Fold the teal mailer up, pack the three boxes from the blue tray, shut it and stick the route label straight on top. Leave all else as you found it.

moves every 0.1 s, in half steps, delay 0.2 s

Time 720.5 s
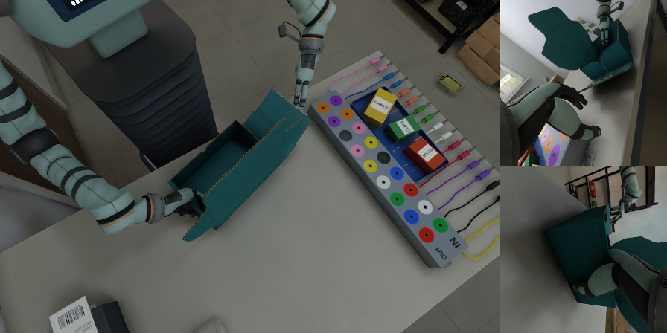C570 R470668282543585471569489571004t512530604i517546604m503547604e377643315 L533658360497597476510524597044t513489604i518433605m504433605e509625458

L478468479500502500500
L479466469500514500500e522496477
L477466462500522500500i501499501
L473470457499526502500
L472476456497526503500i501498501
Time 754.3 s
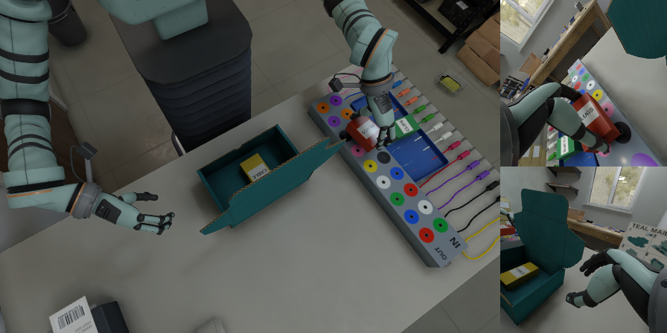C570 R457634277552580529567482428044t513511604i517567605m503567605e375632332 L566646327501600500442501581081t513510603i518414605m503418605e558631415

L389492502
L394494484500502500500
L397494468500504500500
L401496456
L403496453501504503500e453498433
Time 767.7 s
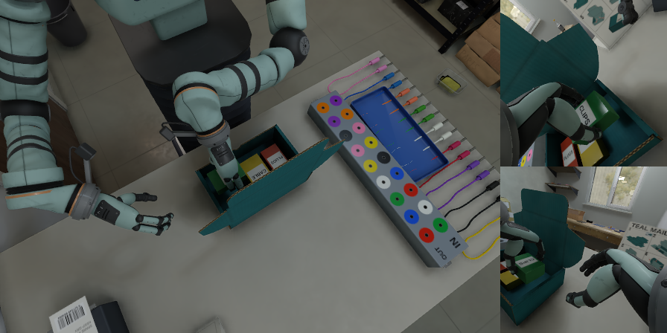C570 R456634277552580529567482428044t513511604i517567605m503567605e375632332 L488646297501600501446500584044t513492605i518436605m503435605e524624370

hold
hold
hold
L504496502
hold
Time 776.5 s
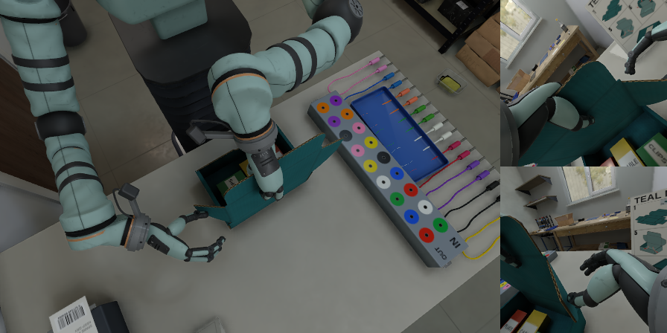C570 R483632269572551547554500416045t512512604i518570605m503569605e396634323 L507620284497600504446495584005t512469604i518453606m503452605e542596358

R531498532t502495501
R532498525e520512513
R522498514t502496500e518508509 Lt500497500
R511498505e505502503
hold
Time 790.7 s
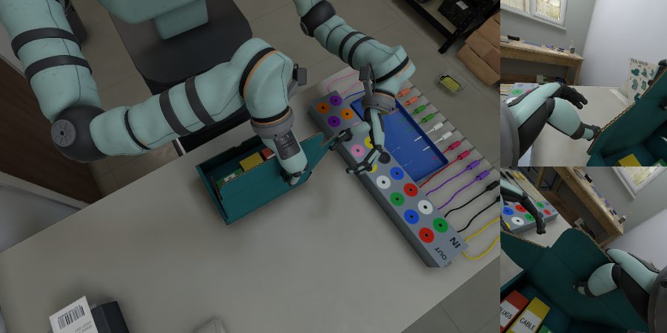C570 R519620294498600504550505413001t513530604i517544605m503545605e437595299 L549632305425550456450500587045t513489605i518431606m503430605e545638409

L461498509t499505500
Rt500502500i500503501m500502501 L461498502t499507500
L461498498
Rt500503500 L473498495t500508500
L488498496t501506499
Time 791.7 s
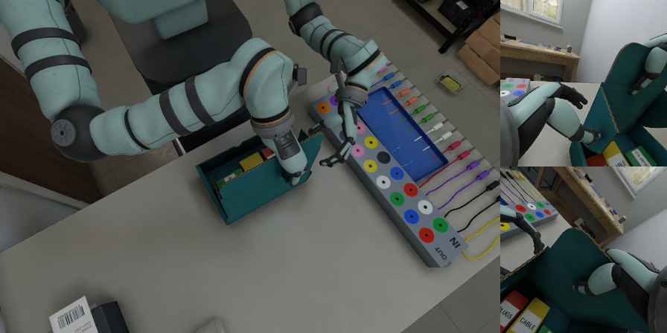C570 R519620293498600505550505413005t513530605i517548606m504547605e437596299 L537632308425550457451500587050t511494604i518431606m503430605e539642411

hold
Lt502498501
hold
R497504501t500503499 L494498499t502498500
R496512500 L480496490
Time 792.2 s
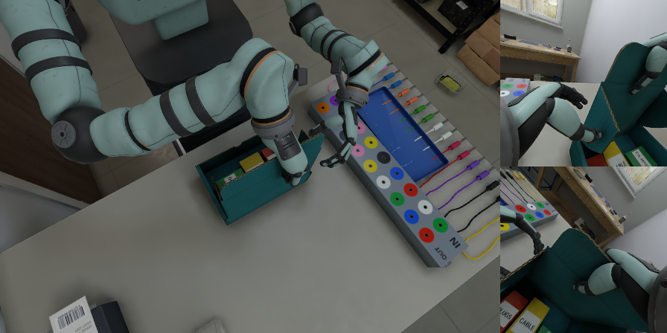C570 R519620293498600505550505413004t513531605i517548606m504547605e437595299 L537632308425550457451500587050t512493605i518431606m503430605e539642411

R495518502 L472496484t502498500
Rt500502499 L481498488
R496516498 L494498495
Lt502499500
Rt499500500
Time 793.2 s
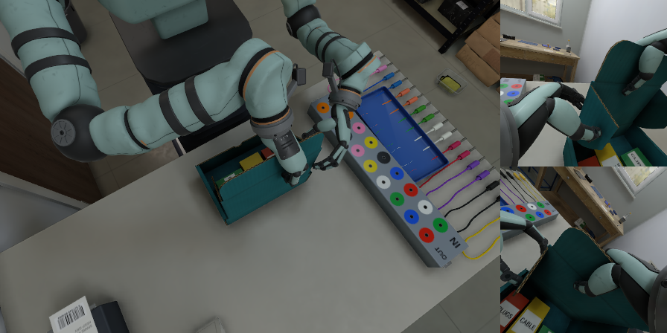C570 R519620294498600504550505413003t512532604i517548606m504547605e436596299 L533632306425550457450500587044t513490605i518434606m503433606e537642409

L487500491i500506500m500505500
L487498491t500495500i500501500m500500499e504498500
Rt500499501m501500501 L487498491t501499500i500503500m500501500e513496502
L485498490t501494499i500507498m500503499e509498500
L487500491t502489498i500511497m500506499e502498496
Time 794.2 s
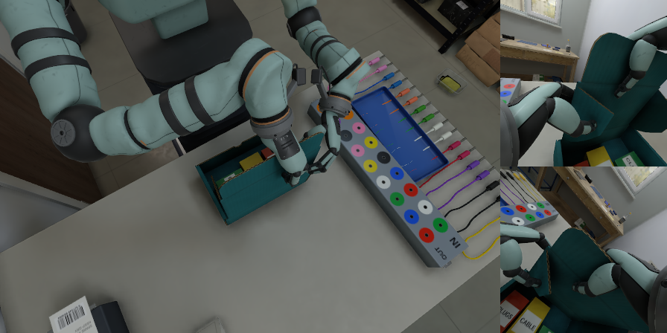C570 R519620294498600504550505413006t513530605i517548606m504548606e436596299 L527632301425550457450500586018t513475603i518445604m503443604e537641407

Lt501493498i500510497m501505499
Rt501503499 Li500509498m501504500
L494498499t501494498
Lt501494499i500509498m500504500
Rt501504499
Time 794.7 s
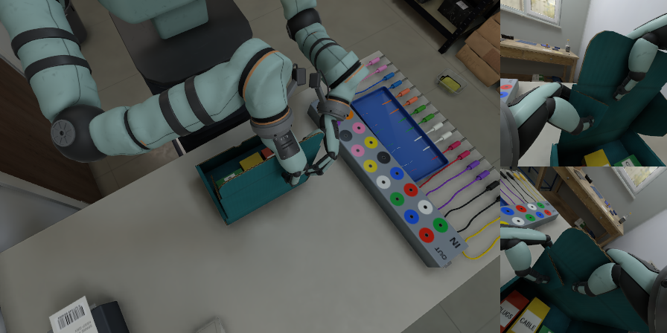C570 R519620294498600504550505414006t513529605i517548606m504548606e436596299 L527632300425550457450500586008t513470602i517451603m504449603e537641405

Lt500494498i500509497m500504499
Rt501506499 Lt500494498i500509497m500504499
Rt501506498
Rt501507498
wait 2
Rt500504498i500504500m500504500 L496498507t500496499i500506498m500502499
Rt500501498i500506500m500506500 L499498515t500499500i500501500m500501500
Rt500501498 L504500518t500501500i500500499m500500499
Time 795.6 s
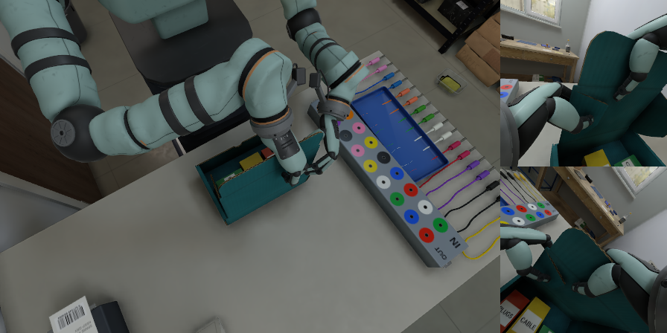C570 R519620294498600505550505414007t513528605i517548606m504548606e436596299 L527632300425550456450500586005t513468602i517452605m504450605e537641406

Rt501502498 L511500517t500502500i500501499m500501499
Rt500503498 L516500517t500502500i500502499m500501499
Rt500503498 L519498516t500502500i499502499m500502498
L520498514t500507500i499497499m500497498
L520500513t501516501i499490499m500490498
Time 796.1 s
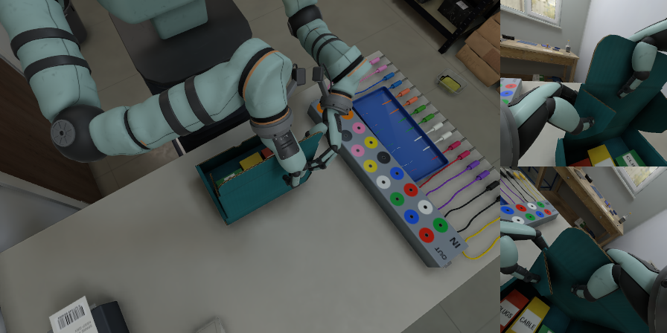C570 R518621294498600504550505413016t513525604i517554606m504554606e437596299 L529632304425550457450501587016t512473603i518444606m504443606e539641410

L520500513t501524500i499482498m500484498
Rt500503500 L522496514t501529499i500476498m500479498
L539490525t500522500i500480500m500481500
Rt500501501 L554488535500502500500t500515499i501484500m500483501e531490527
L544500523501514494500t500507500i501491500m500488501
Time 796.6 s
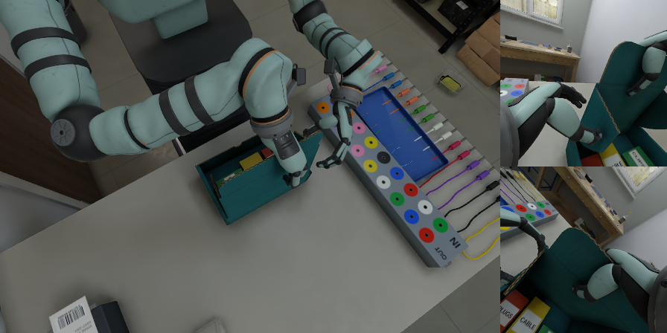C570 R518621294498600504550505413014t513527603i517554606m504554606e437596299 L537631309425550457450500587069t513503604i517420604m504422604e544640414

L526514507502526487500t500504500i501495500
Rt499500501 L517522497503532486500i500498500
L513522496503534486500
L513520497503534486500
Rt500499500 L514522498501534485500
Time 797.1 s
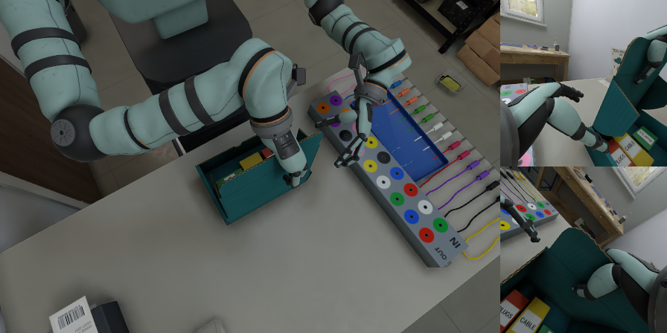C570 R519621294498600504550505413015t512526604i517554606m504554606e436596299 L545635313423558475472503596081t513510603i518411604m504410605e554634413

L514522498501534485500
L512522499503532486500
L512522499504532484500
L513522497502534483500e510476458
L507526495502534483500e503478454
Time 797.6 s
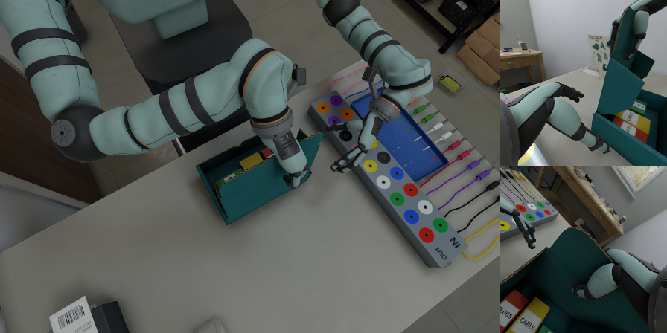C570 R519621294498600504550505413016t512525605i517554606m504554606e436596299 L549642314428569501504503600081t513510603i518411604m504410605e560627404

R496512498t501501500 L497530492503530486500
R496496498 L474544480501522489500
R497480501 L448558466501512494500
R504482505495500497500 L424548463
R512492511489500495500 L414528470499500497500
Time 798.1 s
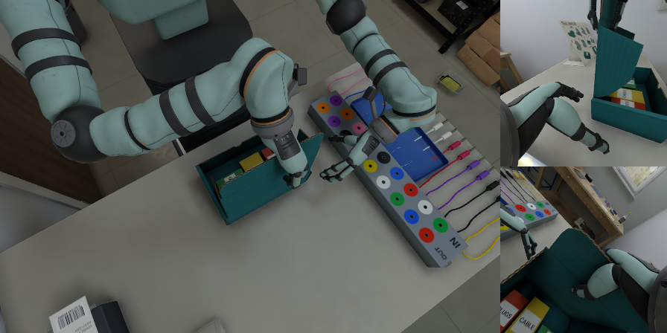C570 R519619293498600505550505413016t513525605i517554606m504554606e437595299 L545655310438576518529500596081t513510603i518411604m504410605e557624392

R517500515486500493500t500499500 L436512490499500497500
R515500514488500494500 L468500506
R509500509494500495500
R504500505
hold
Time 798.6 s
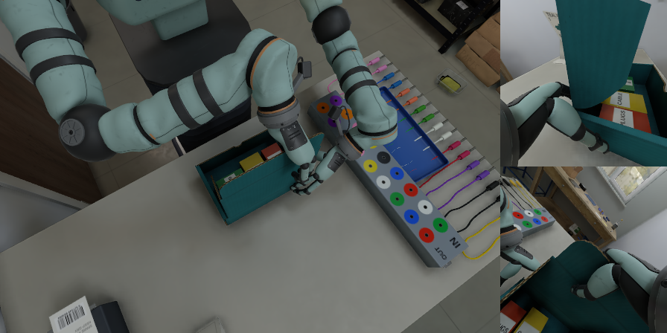C570 R523619295503600495550494413016t513525605i517554606m504554606e439595300 L532659306439577519529500596081t513510603i518411604m504410605e551628391

hold
R497504505486498493500t500501500
R497508510473498486500
R496508512473500486500
R496508507479500489500 L499498502
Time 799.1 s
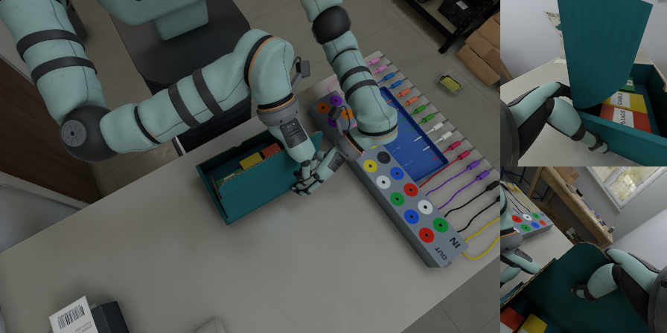C570 R523619296509599486550483415017t512524605i517554606m504554606e438597300 L532659306439577519529500596081t513510603i518411604m504410605e551628391

R499510502480500490500t501503500
R501512503480500490500
R499512502480500490500t501504499
R499512502480500490500
R499514502480500490500
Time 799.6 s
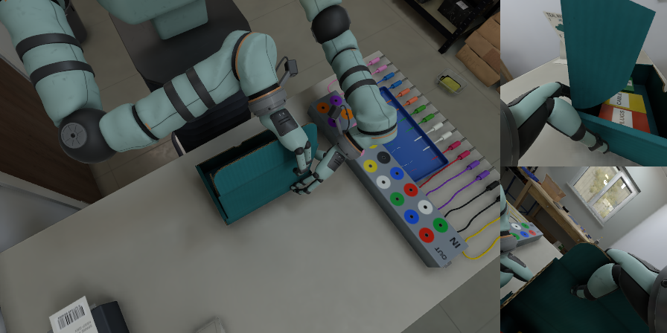C570 R523619297519593469547463420017t512524605i517554606m504554606e435601300 L532659306439577519529500596081t513510603i517410604m504410605e551628391

R499514502482500491500
R500512500488502494500
Rt500499500 Li501501500
hold
hold
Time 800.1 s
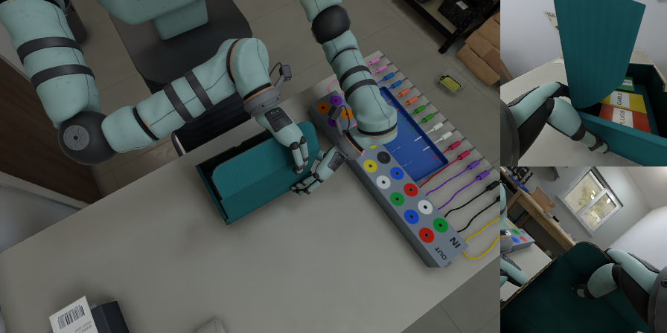C570 R523620297525587458544451424014t513527604i517554606m504554606e434603301 L532659306439577519529500596081t513510603i518410604m504410605e551628391

Li500501501
hold
R498506504492500498500t500494501i500505500m500506500 Li500502501
R495510509484500492500t500488501i500511500m500511500
R495516511477500488500t500483501i500516500m500514500e494510504
R495520509473500486500t500481500i500518500m500516500e495510504
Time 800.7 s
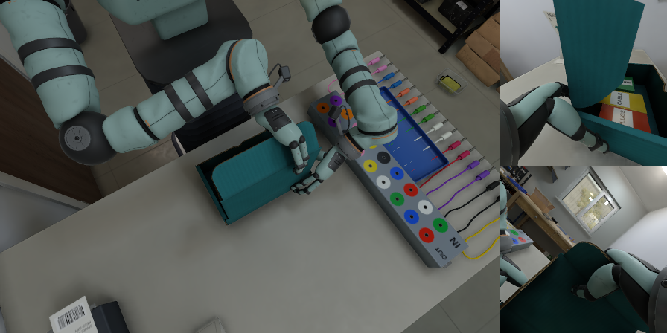C570 R522621297528584454542446427024t513521605i517558606m504558606e433604301 L532659306439577519529500596081t513510603i518411604m504410605e551628391

R496520507471502483500t500481500i500519500m500518500e496514507
R498522504471502483500t500482499i500518499m500520499
R499524502472500485500t500484498i500514498m500517499
R500526500473500486500i500509498
R502526496476500485500 Li500502500
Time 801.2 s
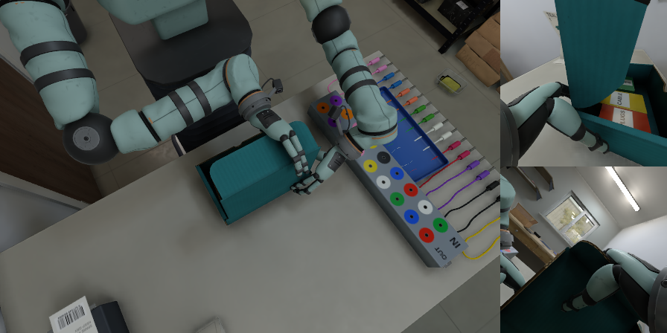C570 R522626298539565435533424444078t513494605i518585605m504585605e432608303 L532659306439577519529500596081t513510603i518411604m504410605e551628391

R503524495480500487500
R502518496486500493500
R501512498i500497501
hold
Ri500493503 Li501504501
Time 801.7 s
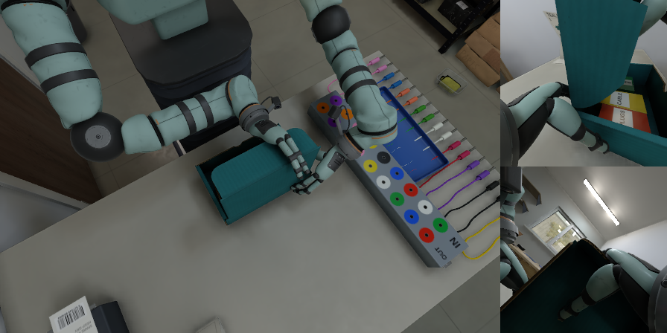C570 R523629297544551426526414456081t513489603i517595602m504589605e433611305 L532659306439577519529500596081t513510603i518411604m504410605e551628391

Ri501492503 Li501505501
Ri501490504 Li500507502
R500502500503502504500t500503501i500488504m500496500 Li500507502
R496482503513502509500t500509501i500491503m500490500e500486491 Li500509502
R495462504526500515500t500512501m500487500e497476483 Li500510502
R500452500530500520500t500512500i500498501m500488500e499474484 Li500510502
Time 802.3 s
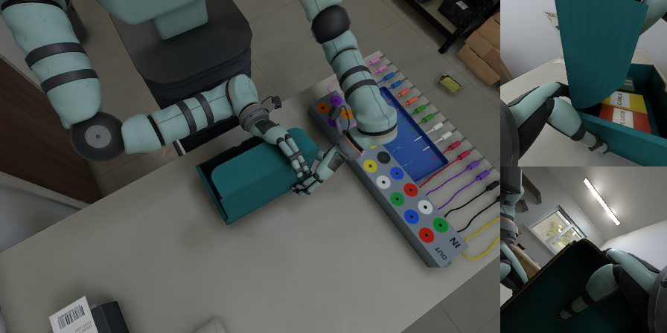C570 R522628297542556429528417451081t513492604i518588604m504586605e433609304 L532659306439577518529500596081t513510603i518413604m504410605e551628391

R500450500531500518500t500505501i500493501m500499500e503476486 Li500509502
R491446513529500517500t500515501i500484501m500497500e505486494 Li500509502
R481442528529500517500t500502500i500494500e509500505
R479438536529500517500i500499499e517512515 Li500505501
R478438538529500517500i500503499e531522527
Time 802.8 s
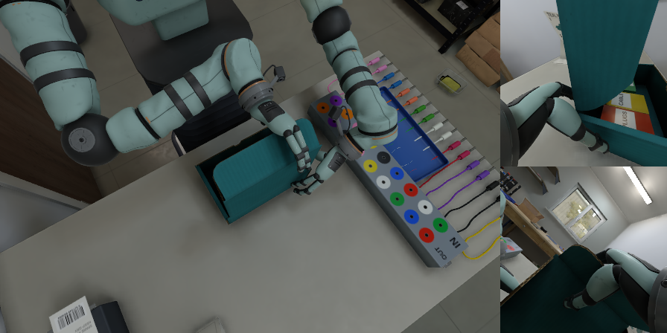C570 R520615301530581449541441430054t513508605i518574606m504576605e433605302 L532659306439577518529500596081t513510603i518423607m504410605e551628391

R477434540529500517500t500510499i500492500m500495500e549534545 Li500502500
R481432533529502517500t500499500i500498500m500499500e568540569 Li500501500
R498444504528502519500i500498500e571518563
R513462480527500518500m500502500 Li500499500
R509480482515500510500t500497500
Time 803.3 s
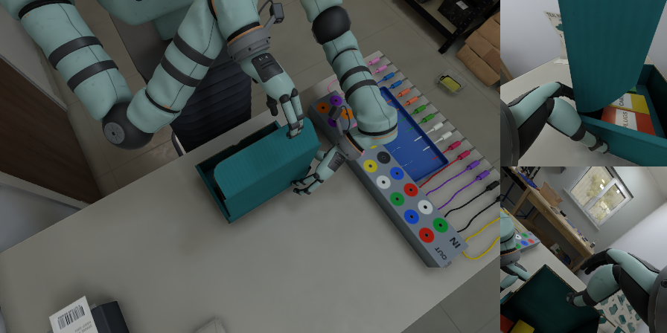C570 R516599308515596475548471417053t513507605i518573605m504573605e448613316 L532659306439577519529500596081t513510603i517423607m504410605e551628391

hold
Li500494499
Li500490498
Li500490498
Li500493498
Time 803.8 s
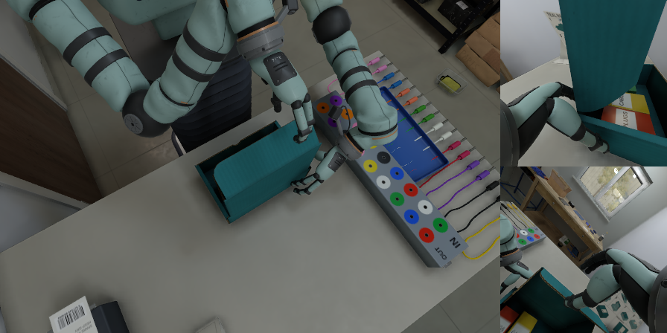C570 R517597306510598482550479416057t513505605i518574605m504574605e452612319 L532659306439577519529500596081t513510603i518418606m504410605e551628391

hold
hold
hold
hold
hold
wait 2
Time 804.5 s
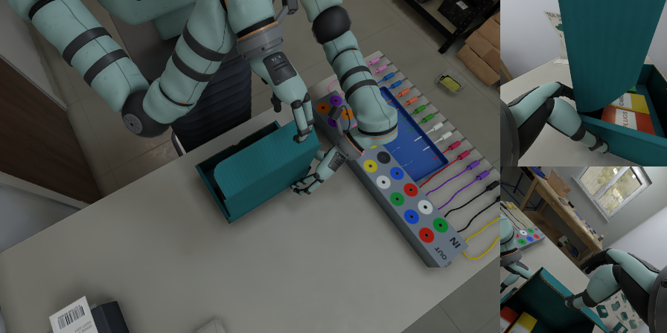C570 R517597306510598482550479416057t513505605i518574605m504574605e452612319 L532659306439577519529500596081t513510603i518413605m504410605e551628391

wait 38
R518524478502496501500e461452431 L496496507500498500500
R532548456504494502500e438424401 L496496512500496500500
R510546471504496500500e454460445 L498498513500494500500
R488538510506498501500 L498498513
R481538528505498503500 L497498510500498500500
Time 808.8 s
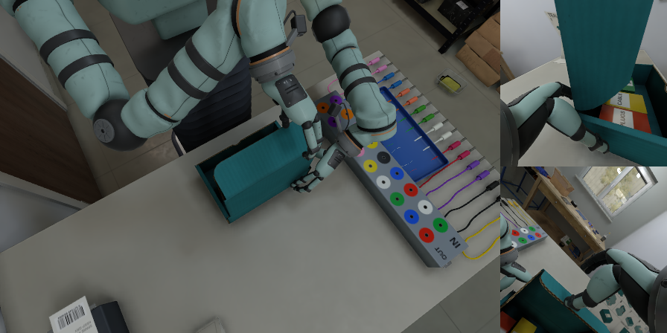C570 R522605301510598484552481417057t513504605i518574605m504574605e444603306 L532659308438577517526500597081t513510603i518412605m504410605e551629394

R480540530507498504500
R484544523509500505500t499501500
R488544514509500505500
R494538508508500506500
R496530503508500506500t499501500
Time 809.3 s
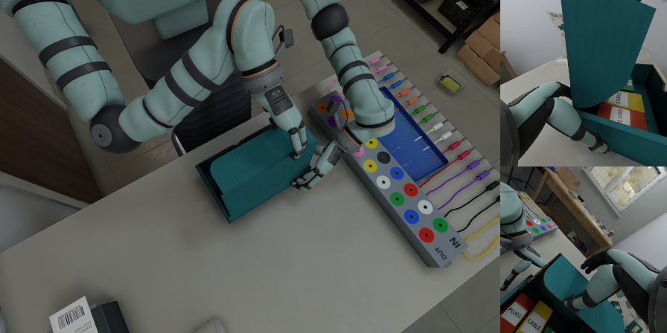C570 R517617307506599491553489416057t513504605i518574605m504574605e440611309 L532659309438577516525500597081t513510603i517411604m504410605e551630395

R497514501507500504500t499502500
R497502501
hold
hold
hold
Rt500502500
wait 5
R496504503506500505500t500504500i500498500m500498500e498484486
R495508506513500509500t500502500i500499500m500499500e498472479
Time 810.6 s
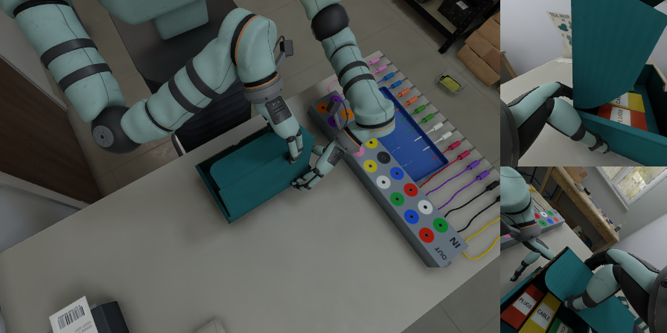C570 R517621308503600496553495415057t513504604i518574605m504574605e440612310 L532659309438577516525500597081t513510603i517412605m504410605e551630395

R495508506516500508500t501514500i500491500m500495500e500480487
R494510508514498507500t501526497i499483499m500491499 L496496503
R486516520498498499500t502535493i499478497m500488498
R478522529481500488500t502527495i500483498m500492499
R476526533476500485500t501518495i500485497m500491499
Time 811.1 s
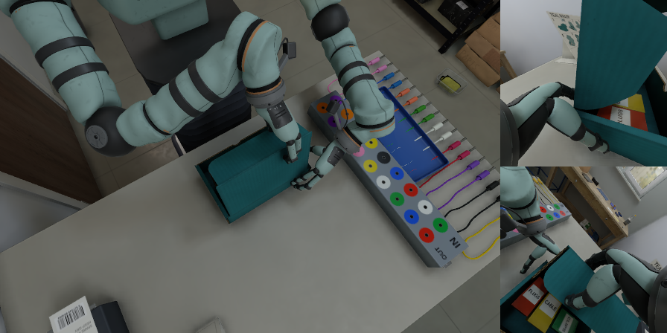C570 R516624310496600506554507416041t513514604i517567605m504569605e439609307 L532659309438577516525500597081t513510603i517412605m504410605e551630395

R477532531478500486500t500508498i500490498m500494500
R481536528480500487500t500503500i500494500m500497501 L497498501
R483540525480500487500t500501500i500498500m500500501e472534515
R484542523478500486500t500504500i500500501 Li501499500
R485542521476500485500t500504499i500502500m500502500 L497496501
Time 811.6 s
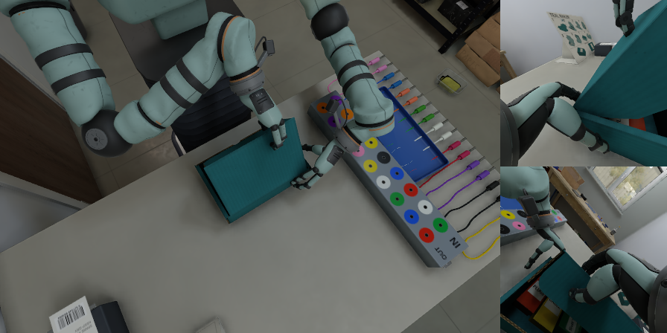C570 R511631317510598485553482417032t513516604i518560604m504562604e431619311 L531659310438577516525500597081t513510603i517411604m504410605e551630395

R487538516480500487500t500504499 Li502500500
R489534512487500491500t500503499i500502500 L496498503
R494524508490500493500t500503500
R495516504494500495500t500503500i500501501 Li502502501
R496508503t500503500m500501501 Li502503501
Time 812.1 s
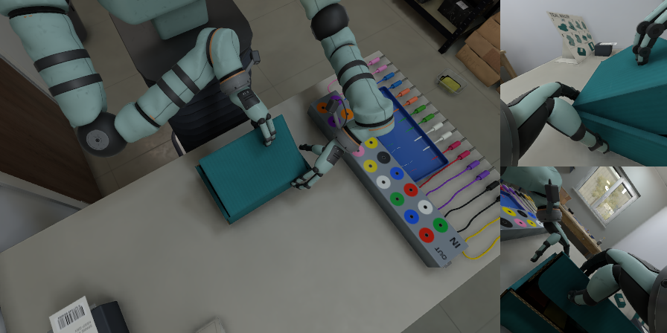C570 R508641322520593468550463422038t513513604i518563605m504564604e427622312 L531659310438577516525500597081t513510603i517408603m504410605e551630396

hold
Li503504502
Li503505502
hold
Rt500503500
Li502506502
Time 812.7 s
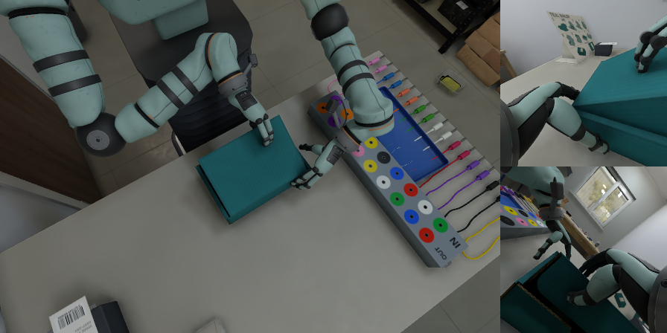C570 R508643322522592467549461422041t513511605i518564605m504565605e426623312 L532659310438577516525500597081t513510603i518409603m504410605e551630396

hold
Li502506502
Li503506502
Li503507502
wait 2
Li502507502
hold
Li502507502
R498498499498500499500 Li502508502
Li502510502
Li502511503
Li502512503
Li502512503
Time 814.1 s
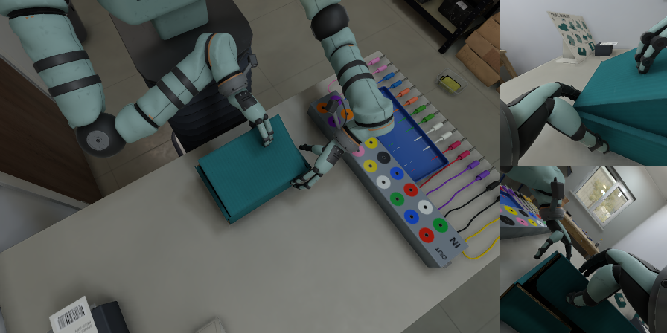C570 R508643322522592467549460422042t513510605i518564605m504565605e426623312 L531659309438577516525500597081t513510603i518412604m504410605e551630396

Li501513503
hold
hold
hold
hold
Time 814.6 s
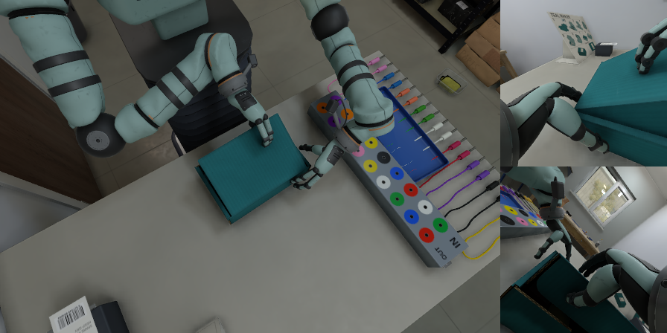C570 R508643322521592467549461422043t513509605i518564605m504565605e426623312 L531659309438577516524500597081t513510603i518416606m504410605e551630396

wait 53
Li500510501
hold
hold
R498506504495498497500t500501500i500505500m500504500 Li501509502
R494518508488496492500
R492518507488496492500
R494508504
Li502508501
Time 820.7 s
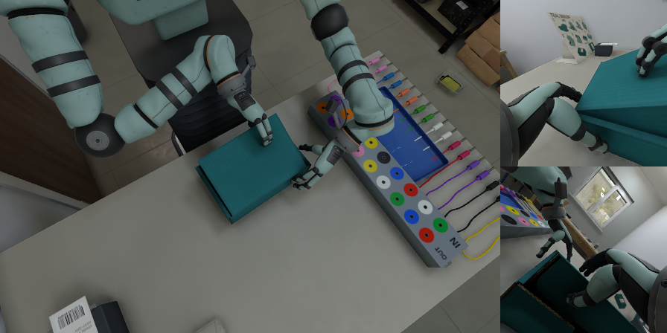C570 R507646323525590463549456425047t513508604i518568606m504568605e425623312 L531659309438577516525500597081t513510603i517418606m504410605e551630396

Rt500503500
R497498501500500500500 L499496502500500500500i502507501
Rt500504500 L497496501i501507501
R500496500t500504500
R500496500t500505500
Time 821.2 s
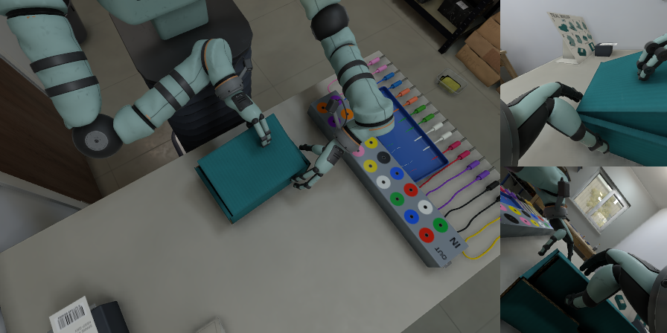C570 R506647324525589463550455426049t513507604i518569605m504569605e424623312 L532659309438577515524500597081t513510603i518420606m504410605e551630396

hold
Rt500506500
hold
R500498500496500498500 L498498504i500505501
R499504502493500496500t499506500 L499500506500502500500
R498506504t499506500 L499500506500504500500
R497506505500500500500t499507500 L497500505i501505500
R497504505502500501500
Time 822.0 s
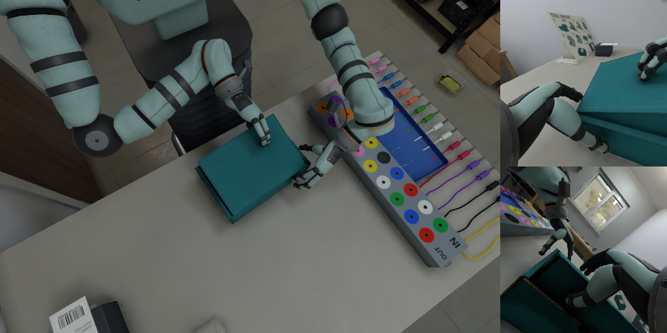C570 R506647324526588461549453427048t513509604i518569605m504569605e424624313 L532659310438576516525500597081t513510603i517419606m504410605e551630396

Rt500505500 Li501505501
hold
Rt500504500
Li500507501
hold
R500496500504500502500t501500500i500502500m500502500 Li500506501
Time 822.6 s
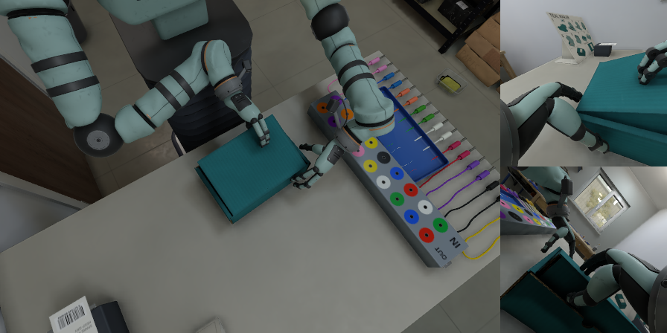C570 R506649325525589462550454426047t512510605i518570605m504570605e424624313 L532659310438576516525500597081t513510603i518418606m504410605e551630396

R500496500513500509500i500503500 Li500506501
R500496500526500515500t500499500m500503500e502496496 Li501507501
R500498500528500519500 Li501507501
R500502500530500520500t500501500
R500506500530500520500e507498499
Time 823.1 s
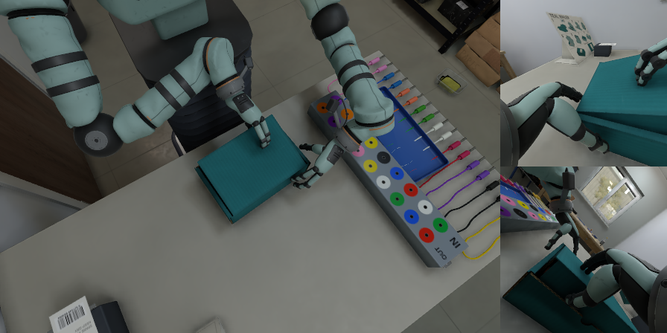C570 R506649325516596476554472420053t513508605i518572605m504573605e424624313 L532659310438576516526500597081t513510603i517420606m504410605e551630396

R500510500530500520500m499499500 Li500505501
R500512500527500518500
R500514500522500514500t501500500
R498512499514500507500t500499500m500499500 Li500505501
R498508499507500504500
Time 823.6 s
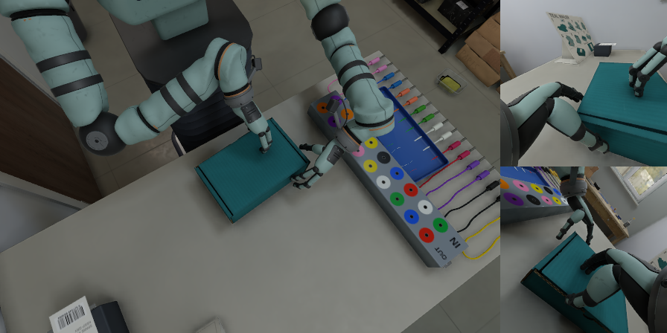C570 R506652326498600502556503417052t513508605i518572605m503573605e426624314 L532659310438576516526500597081t513510603i518421607m504410605e551630396

R497510501 Li500504500
R497510501t500499500i500499500 Li500503500
Li500502500
hold
Rm501500501
hold
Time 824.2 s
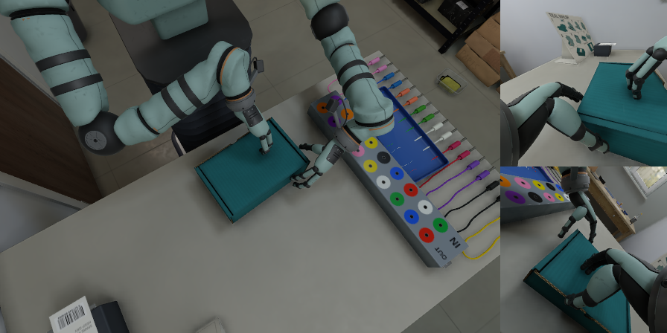C570 R506652325498600504556505417052t513507605i518572605m503572605e426624314 L531659310438576516526500597081t513510603i517421606m504410605e551630396

Rt500499500i500500501
R496502503t500498500i500502501m501502501 L512474504501498498500
R496488503 L531438509500494500500
R499466502m501502501e512490495 L536422525498486499500i501496500
R499442502m500501500e517484493 L529426544495478497500i501490498
R474442485496498494500 L521442556491472495500i500490498
R436460458494492481500 L512460560491468495500i500493498
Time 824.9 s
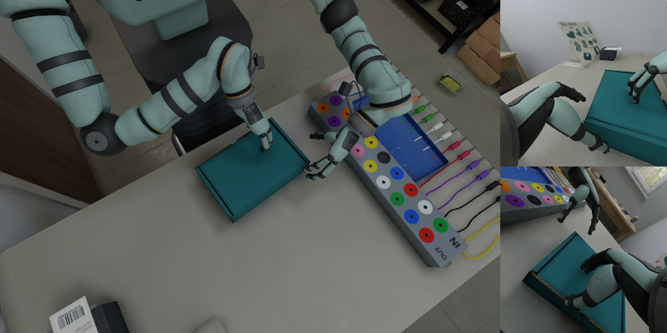C570 R506648325497600505556506417056t513505605i518574606m504574606e427623313 L538647313438577511518501598081t513510603i518420607m504410605e557628400

R411474441490490475500 L508472558491466495500e489524582
R406478434490490472500 L507478553491466495500
R409478433491490473500 L508480554491466495500
R411478437491488473500 L512478556491466495500
R413478437490488472500e337428520 L514478556491466495500
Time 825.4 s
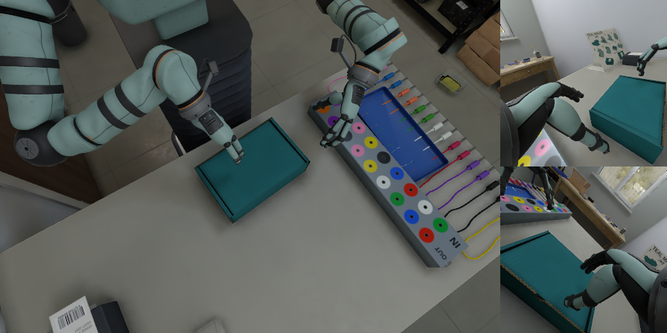C570 R485638310519598498562486423056t513505605i518574606m504574606e393616305 L542637330444581482483511598081t513510603i518411604m504410605e556634428

R415478438490490472500e349416535 L514480556491466495500e458518564
R437482456492492480500 L508484542493476496500e464514544
R471492483 L502492519498490499500
hold
hold
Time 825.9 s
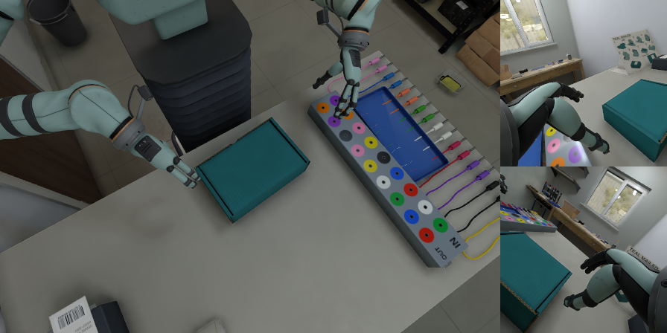C570 R467633297538592493564468430056t513505605i518574606m504574606e361599312 L545633341453580463460518590081t513510603i518411604m504410605e548637442

hold
hold
R498496504
R498496504 L496498503
hold
